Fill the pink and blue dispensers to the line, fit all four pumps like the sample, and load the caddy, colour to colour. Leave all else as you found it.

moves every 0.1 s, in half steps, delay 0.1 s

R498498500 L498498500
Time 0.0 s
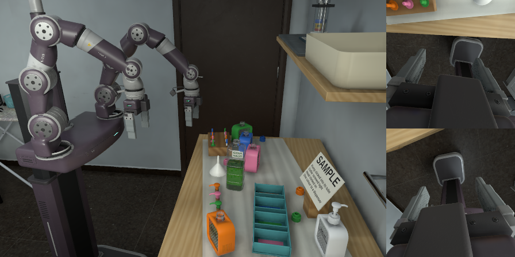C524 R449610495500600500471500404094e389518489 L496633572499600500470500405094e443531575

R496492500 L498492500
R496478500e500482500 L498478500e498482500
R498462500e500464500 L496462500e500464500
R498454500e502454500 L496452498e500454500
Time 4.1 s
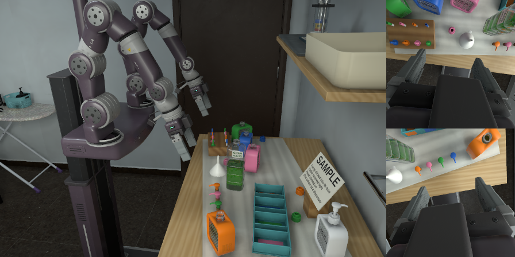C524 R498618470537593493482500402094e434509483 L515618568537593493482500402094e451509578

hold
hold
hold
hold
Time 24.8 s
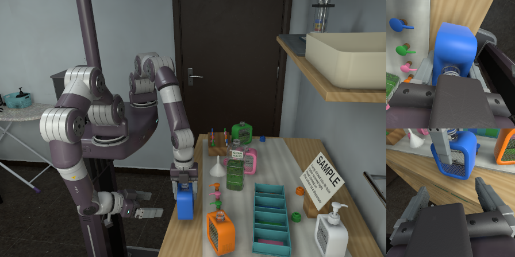C524 R463664460579541545549500413094e415572425 L488666471500600500400500503058e470556514

L502508510530500497500
L504510510530500495500
L502510506522500496500
L502510506518500496500
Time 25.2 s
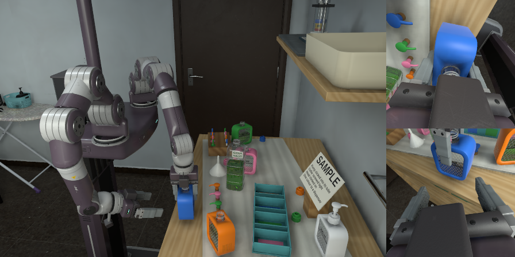C524 R463664460579541545549500413094e415572425 L489667472502599516400502504058e469563511

L500514508514500498500
L498522506508500498500
L498524504
L498522504
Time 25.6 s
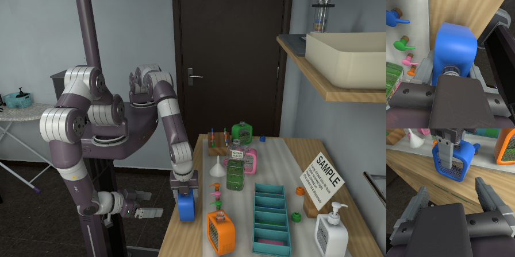C524 R463664460579541545549500413094e415572425 L489670473504597526400503504058e469569507

L498526504500500500522
hold
hold
hold
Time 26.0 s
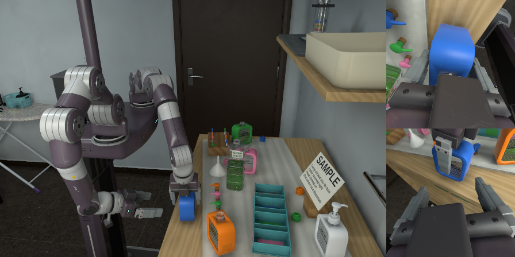C524 R463664460579541545549500413094e415572424 L489673473503596527400502504080e469572506

hold
hold
hold
hold
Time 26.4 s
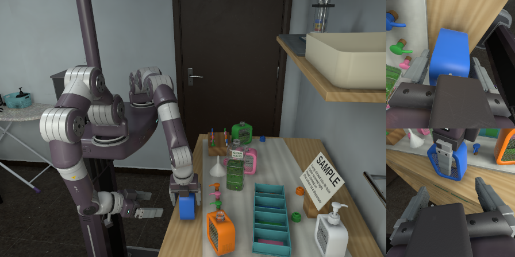C524 R463664460579541545549500413094e415572425 L489673473504596526400503504080e469571507

hold
hold
R518480492
R536460481
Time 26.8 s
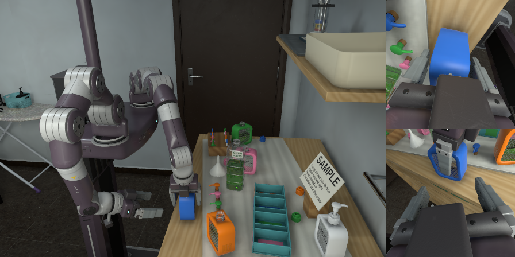C524 R463664460579541545549500413094e415572425 L489673473504596526400503504080e469571507

R547444465
R549436455
R547432443502502500500
R541432435504502502500
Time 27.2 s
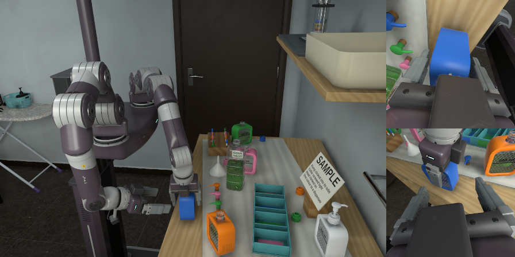C524 R472654453579542545550500413094e426561425 L489673473504596526400503504080e469571506

R534430429506504504500
R530430427506504508500
R528430427510506512500
R528428431512508514500
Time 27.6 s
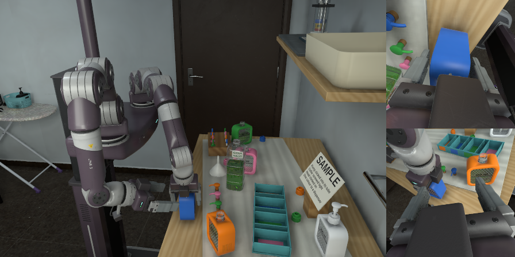C524 R479640438578543545548505412094e432548428 L489673473504596526400503504080e469571506

R533426443514510520500
R539426459517512528500
R546438499519514536500
R551454539521516542500
